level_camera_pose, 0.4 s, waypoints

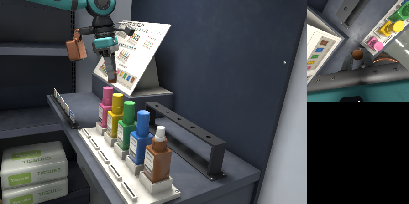R -121 174 802, 21 98 -1, -8 1 -100, 28. Camera 1165, 3 31 95, 100 -9 0
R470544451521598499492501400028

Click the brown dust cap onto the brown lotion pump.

R486536416520598493465500406000
